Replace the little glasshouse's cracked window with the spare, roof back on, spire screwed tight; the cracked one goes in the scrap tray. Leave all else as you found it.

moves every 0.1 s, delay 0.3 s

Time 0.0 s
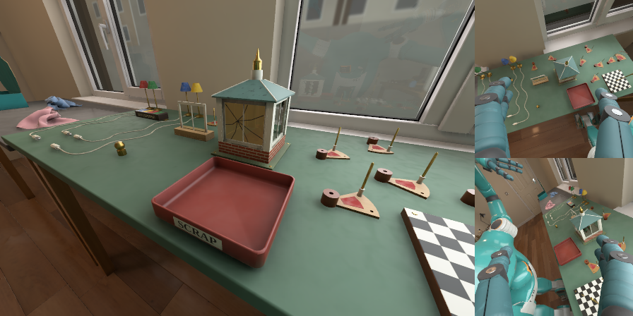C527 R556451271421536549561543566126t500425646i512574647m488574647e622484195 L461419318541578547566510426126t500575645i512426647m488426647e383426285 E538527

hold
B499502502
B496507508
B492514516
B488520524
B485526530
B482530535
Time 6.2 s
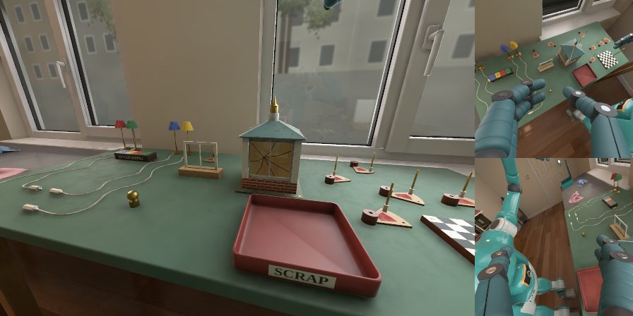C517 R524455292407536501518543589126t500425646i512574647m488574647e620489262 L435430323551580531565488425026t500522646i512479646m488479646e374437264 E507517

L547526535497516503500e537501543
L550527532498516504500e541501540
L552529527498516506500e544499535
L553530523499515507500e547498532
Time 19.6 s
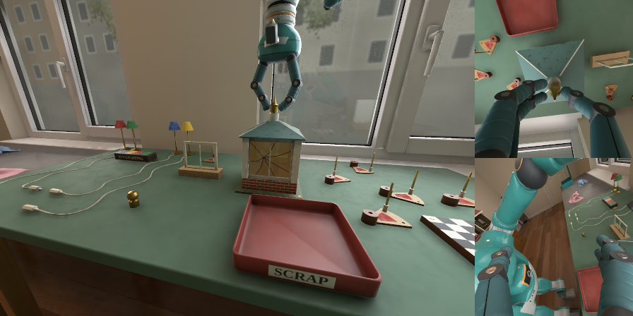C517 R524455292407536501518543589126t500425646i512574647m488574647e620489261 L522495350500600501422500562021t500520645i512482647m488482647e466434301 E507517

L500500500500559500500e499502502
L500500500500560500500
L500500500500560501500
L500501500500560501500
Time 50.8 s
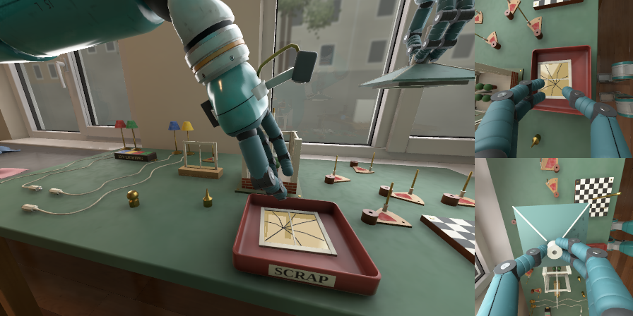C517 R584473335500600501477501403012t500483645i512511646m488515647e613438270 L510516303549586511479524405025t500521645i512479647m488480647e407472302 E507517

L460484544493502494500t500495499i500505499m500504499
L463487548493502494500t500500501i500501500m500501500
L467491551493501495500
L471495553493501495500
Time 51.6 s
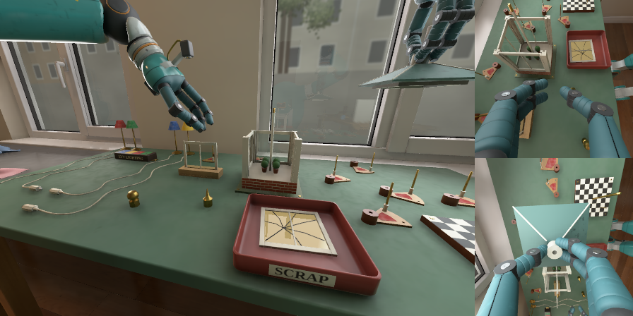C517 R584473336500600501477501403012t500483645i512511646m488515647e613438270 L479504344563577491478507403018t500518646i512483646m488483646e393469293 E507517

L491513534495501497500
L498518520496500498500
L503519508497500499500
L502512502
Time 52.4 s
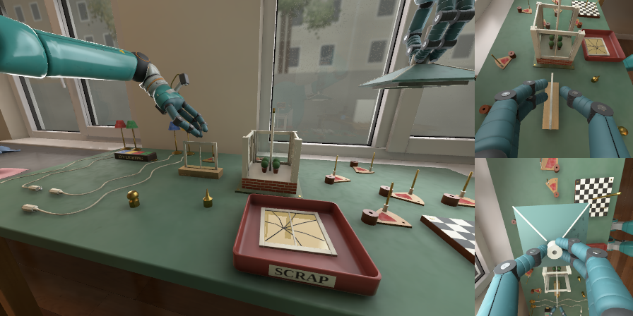C517 R584473335500600501477501403012t500483645i512511646m488515647e613438270 L474512364568570481476497403018t500518646i512483646m488483646e412474303 E507517

L500521502
L500525502t500494499i500504500
L501521501t500495500i500504500m500504500e507519499
L500512499t500496500i500504500m500504500e504517499
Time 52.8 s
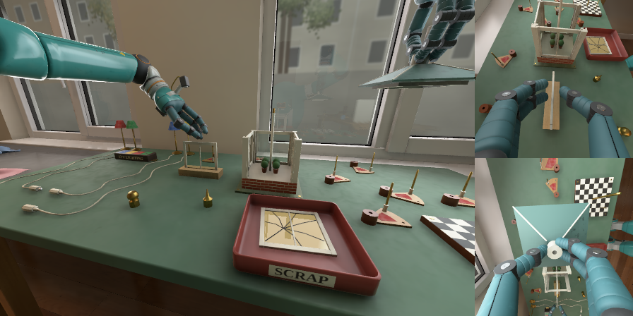C517 R584473335500600501477501403012t500483645i512511646m488515647e613438270 L474517364568571481476497403011t500514645i512485646m488486646e413476303 E507517

Lt500496500i500505500e501509499
Lt500496500i500505500m500504500
L501500500t500501500i500505500m500504500
Lt500499500i500501500m500501500
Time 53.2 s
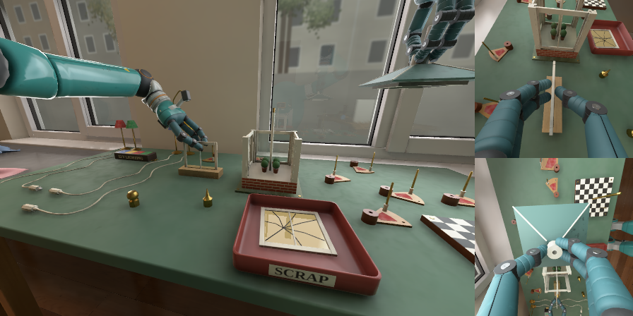C517 R584473336500600501477501403012t500483645i512511646m488515647e613438270 L473522364568570482477497403003t500509645i512489647m488490646e414482303 E507517

Lt500490495i500507496m500505497
L500498500t500481490i500512494m500511494
L500488500t500477486i500517491m500516492
L500476500t500478488
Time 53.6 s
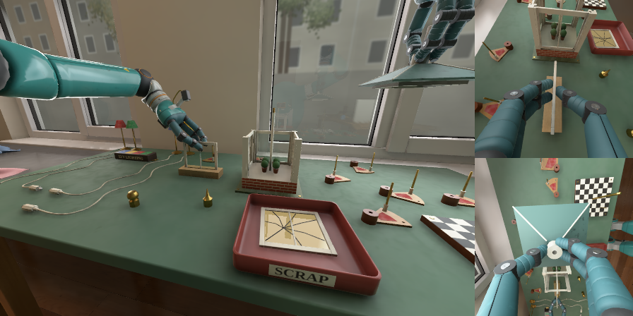C517 R584473336500600501477501403012t500483645i512511646m488515647e613438270 L474522364568571482477497403001t500509646i512491647m488491646e415482303 E507517

L499466500t500479488
L499459500
Ri500491497 L501449500
L504443497500501499500
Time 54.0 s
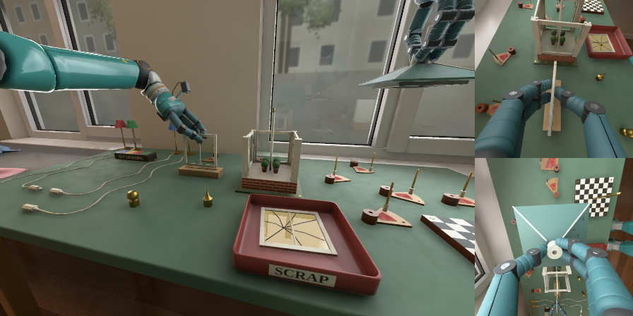C517 R584473336500600501477501403012t500483645i512511646m488515647e613438270 L474513364568571482477498403000t500507644i512492646m488492646e414478303 E507517

L516447490501501499500
L530458481
L541476474
L548491470
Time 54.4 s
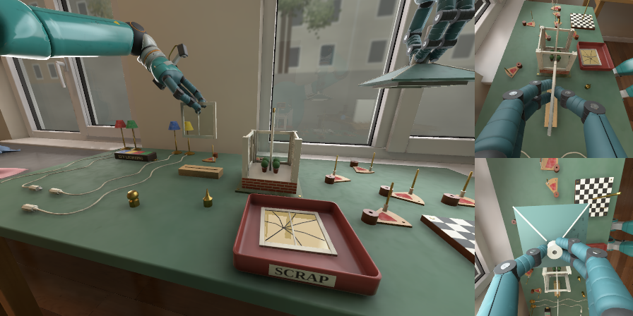C517 R584473336500600501477501403012t500483645i512511646m488515647e613438270 L477490362569570482476499403000t500507644i512492646m488492646e414468305 E507517

L552499468501500500500
L553500467
L550501468
L546503471500500499500
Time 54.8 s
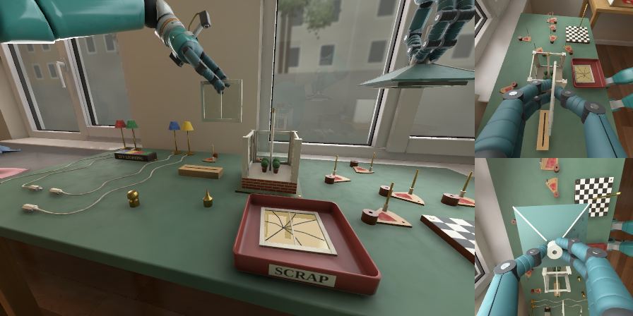C517 R584473336500600501477501403012t500483645i512511646m488515647e613438270 L496484350568571483476499403000t500507644i512492646m488492646e414469305 E507517

L534508479
L521511487
L509508494
hold
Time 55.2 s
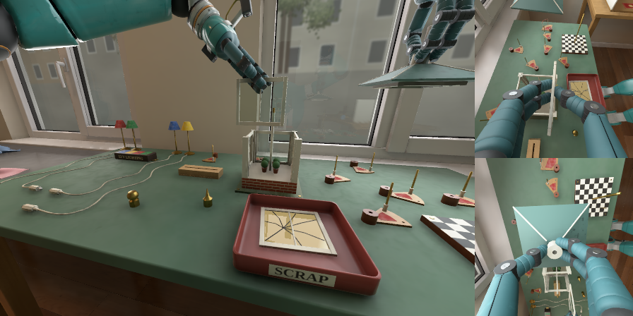C517 R584473336500600501477501403012t500483645i512511646m488515647e613438270 L515486338569571483476500403000t500507644i512492646m488492646e419472306 E507517

hold
hold
hold
L500502500501499499500
L500504500502498498500
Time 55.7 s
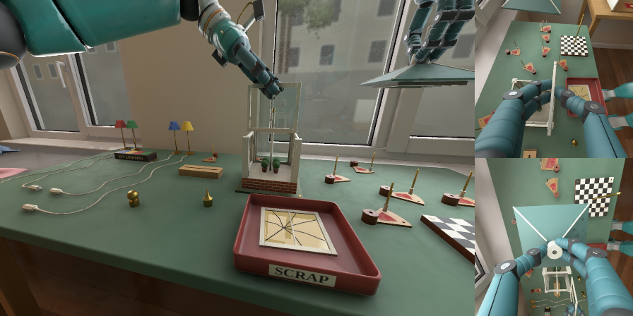C517 R584473336500600501477501403012t500483645i512511646m488515647e613438270 L518488336569570483476500403000t500507644i512492646m488492646e420473306 E507517

L500505499503497497500
L500505499503497497500
L500505499
L500503500
L500502501
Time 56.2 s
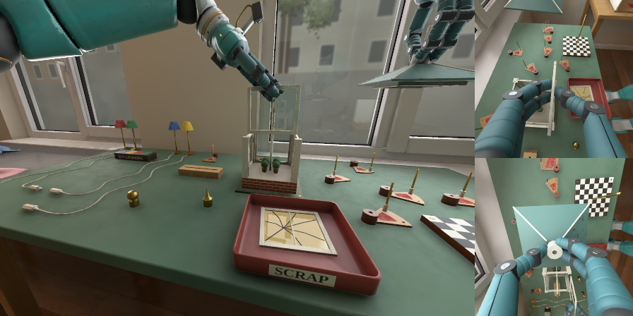C517 R584473336500600501477501403012t500483645i512511646m488515647e613438270 L518490336572568488480505402000t500507644i512492646m488492646e417476305 E507517

L500502501
L499502500
L499502500
L499501501
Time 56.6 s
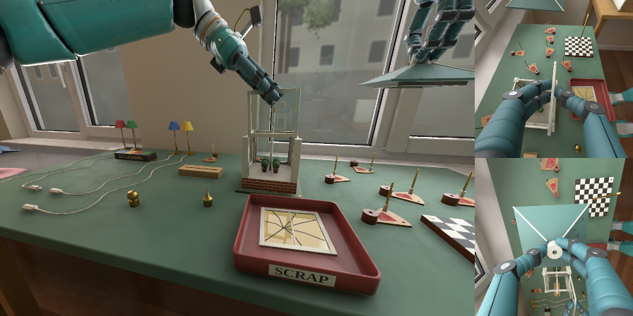C517 R584473336500600501477501403012t500483645i512511646m488515647e613438270 L518491336572568489480505402000t500507644i512492646m488492646e417476305 E507517

L499501501
L499501500
L499502499
L500502500500499501500
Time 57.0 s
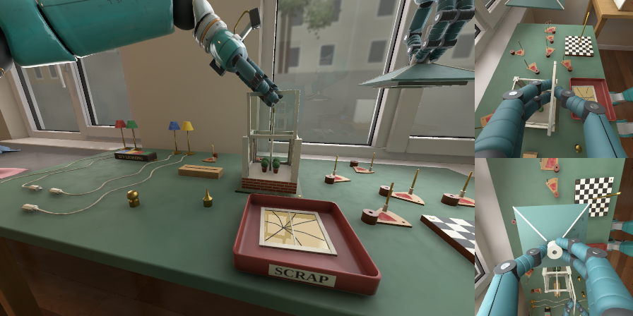C517 R584473336500600501477501403012t500483645i512511646m488515647e613438270 L518491336572568489480505402000t500507644i512492646m488492646e416477305 E507517

L501502501
L503502500501500502500
L502502499t500480489
L501501499
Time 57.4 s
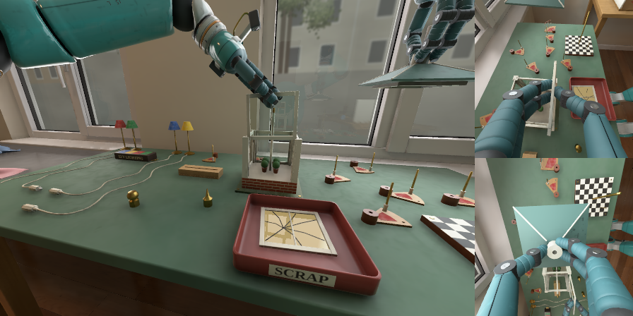C517 R584473336500600501477501403012t500483645i512511646m488515647e613438270 L518492336572568489481505402000t500507644i512492646m488492646e416477305 E507517

Rt500518492i500490496m500478489
hold
hold
L500509500t500482490i500516492m500515493
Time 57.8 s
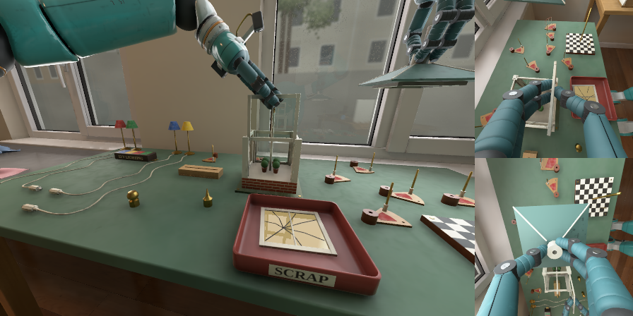C517 R584473336500600501477501403012t500483645i512511646m488514646e613438270 L518493336571570489480505402000t500507644i512492646m488492646e417476305 E507517

L500519500t500484492i500514493m500513494e497506498
L500527500500500501500t500486493i500513494m500512495
L500530500t500487494i500512495m500511496
L501532499i500511495m500510496
L500531499501500500500t500488494
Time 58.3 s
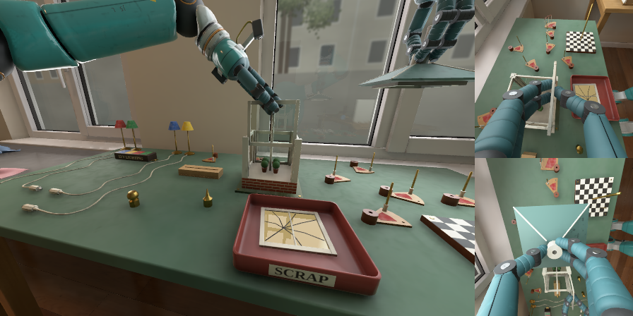C517 R584473336500600501477501403012t500483645i512511646m488514646e613438270 L518498336571570489480505402000t500507645i512492646m488492646e416479304 E507517

L500526500i500510496m500509496
L500519500t500491496i500508497m500507497
L500509500t500497499i500503499m500502499
Lt500501500i500499500m500499500
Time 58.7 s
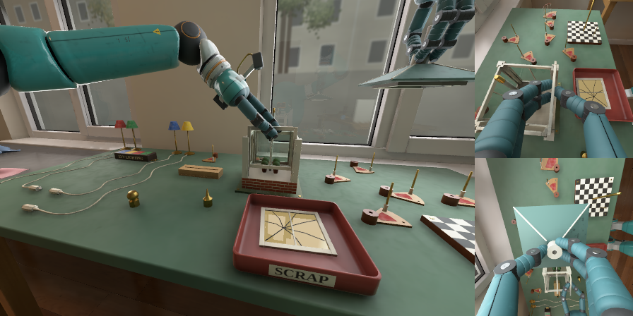C517 R584473336500600501477501403012t500483645i512511646m488514646e613438270 L518512336570570490480505402000t500508645i512492646m488492646e416486302 E507517

Lt500502500i500498500m500498500
Lt500503500i500497500m500497500
L500501500t500504500i500496500m500496500
Lt500507500i500495500m500495500
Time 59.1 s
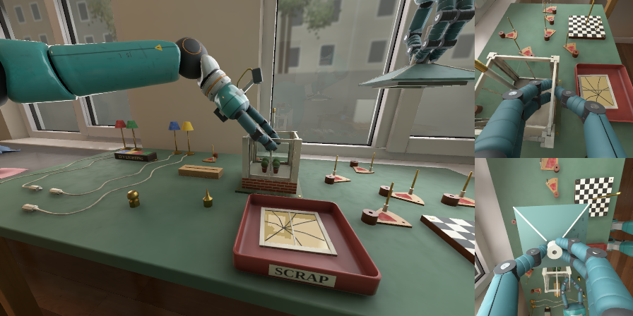C517 R584473335500600501477501403012t500483645i512511646m488514646e613438270 L518515336571570490480506402001t500509645i512490647m488490646e415487302 E507517

hold
hold
R487500503 L500487500
R472501507499500501500 L498475499499499501500t500504500i500495500m500495500
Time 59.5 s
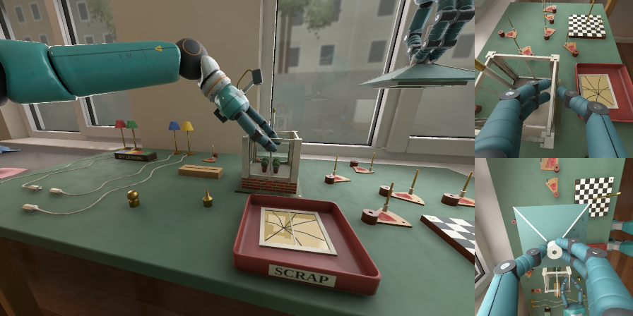C517 R584473335500600501477501403012t500483645i512511646m488514646e613438270 L518515336570570490480506402013t500516645i512485647m488485646e415487302 E507517

R457501511 L487470495493491507500t500505500i500495500m500495500
R447502513e469497524 L474474489485481513500
R440502514499500501500e463496524 L464482485480473517500
R438503515e457498526 L459492482478467519500i500499500m500499500
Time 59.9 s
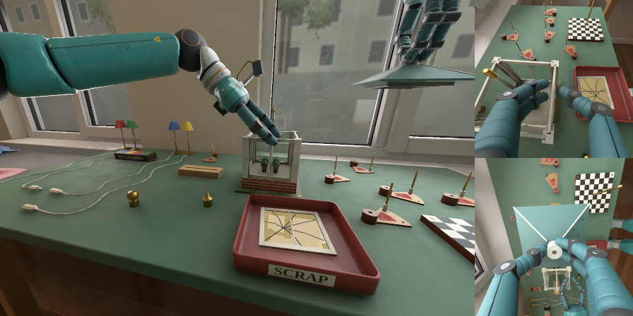C517 R576474337499600500477500403012t500483645i512511646m488514646e607438275 L517508336569572490483503402019t500519645i512482647m488482646e414481303 E507517

R439503516e454498523 L459500482479464520500i500499500
R439503515500500501500 L463506484481462520500
R439502515 L469512486484461520500
R443506514499500501500 L476519489486460519500
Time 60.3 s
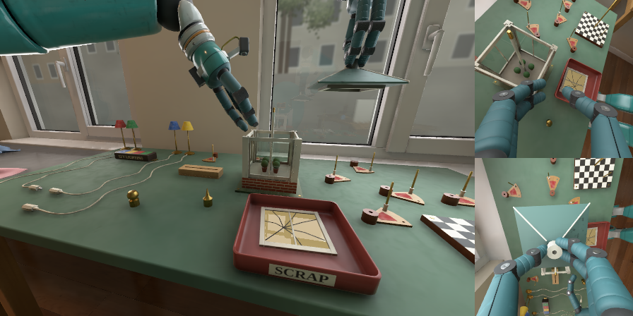C517 R550475344498600499477498403012t500483645i512511646m488514646e589437286 L501503329552585493527476407025t500522645i512480647m488480646e404469301 E507517

R458518510 L482526492489458519500
R477532506 L489533494492458519500
R492533503e502515503 L496538497495459518500
R499526501e507510502 L500539499497462516500e522508510
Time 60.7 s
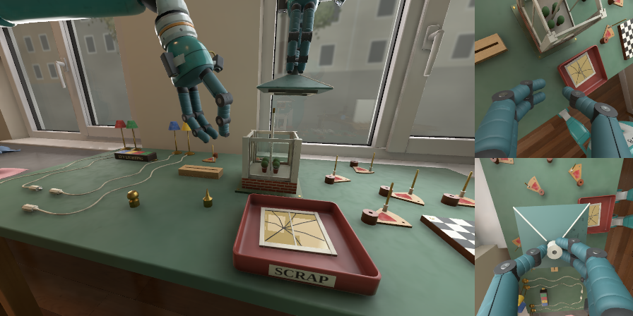C517 R525477349497600497477497403012t500483645i512511646m488514646e567439292 L488510324529596497580474446025t500522645i512479647m488479646e403465300 E507517

R500514500 L500531500499471512500
L500521500501481508500
L500512499501490504500
hold
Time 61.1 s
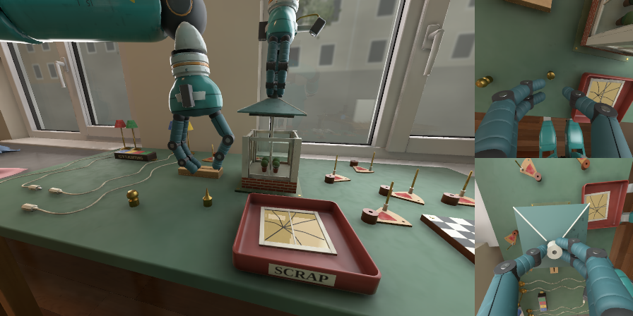C517 R521490350497600497477497403012t500483645i512511646m488514646e568444293 L485525322505600499600495501025t500522645i512479647m488479646e411468304 E507517

hold
R500500500 L500500500500500500500
R501502500500499499500 L500502501
R501504500500498498500 L500504501500500499500
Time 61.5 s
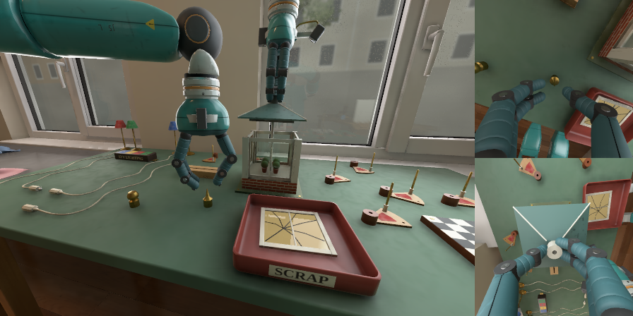C517 R521490350497600498477497403012t500483645i512511646m488514646e568444293 L485530322500600501599500514025t500522645i512479647m488479646e413469304 E507517

R500505500500499498500 L500506500
R500506501 L500506500
R500506500 L500505500
R500505500 L500505500
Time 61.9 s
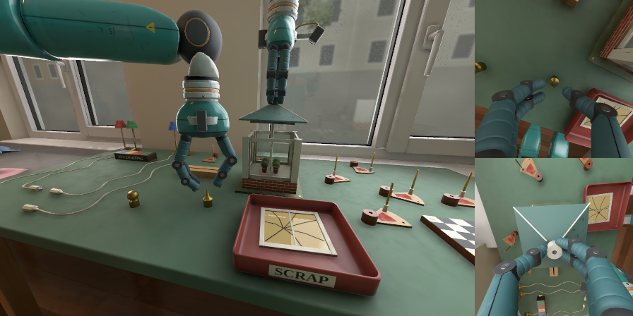C517 R521492350499600498478497402012t500483645i512511646m488514646e568445293 L485531323501600501599499514025t500522645i512479647m488479646e413470304 E507517

R500505500 L500506500
R500505500 L500506500
R501504500 L500506500
R502502500 L501505500
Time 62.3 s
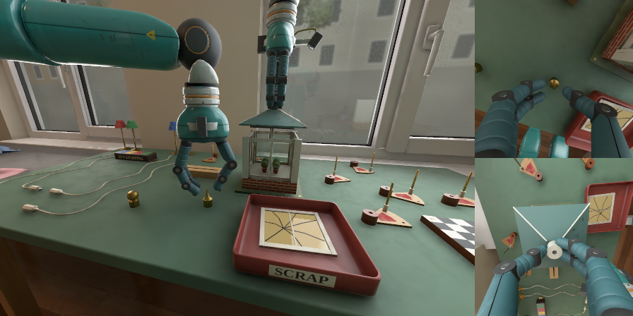C517 R521494350499600498478498402012t500483645i512511646m488514646e568446294 L485534323500600500599499514025t500522645i512479647m488479646e413471304 E507517

R500502500 L501505500
R499501501 L500505500
R499502501 L500506500
R500502501 L500506500
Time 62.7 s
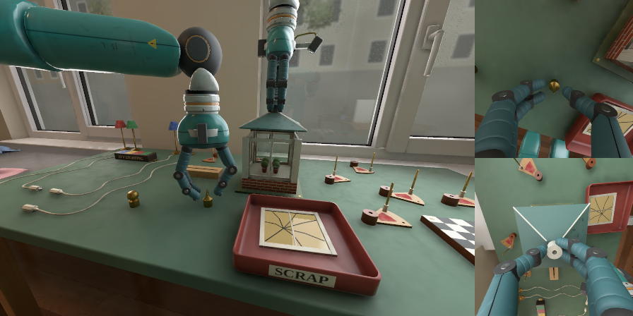C517 R521496350499600498478498402012t500483645i512511646m488514646e569447294 L486536323501600501599499514025t500522645i512479647m488479646e413472304 E507517

R500503500 L500506501
R500503499 L499506501t500497500i500504500m500503500
R500503500 L499506500t500496500i500505500m500504500
L500505500t500496500i500505500m500504500
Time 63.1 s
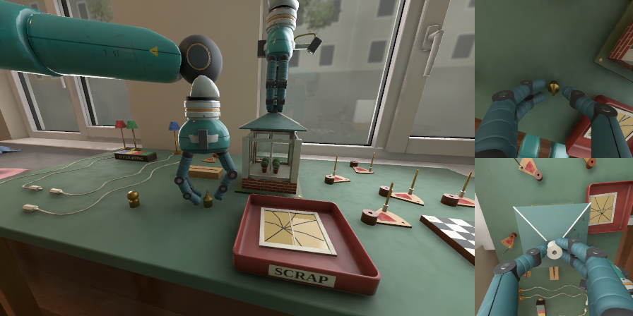C517 R521496351499600498478498402012t500483645i512510646m488514646e568447294 L486539323501600500599499514025t500522645i512479647m488479646e413474304 E507517

R500502500 Lt500496500i500505500m500504500
R500504500 L500501500t500496500i500505500m500504500
R500505500 Lt500496500i500505500m500504500
R500505500 Lt500496500i500506500m500504500
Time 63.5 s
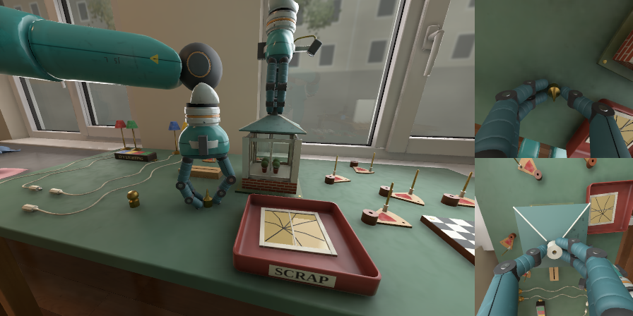C517 R521497351499600498478498402012t500483645i512510646m488514646e569448294 L486541323501600500599499514015t500517645i512485647m488484646e413475304 E507517

R500505500 Lt500501500i500506500m500504500
R500505500 Lt500499500i500502499m500501500
R500504500 Lt500494498i500504498m500503499
Lt500488496i500506497m500505498
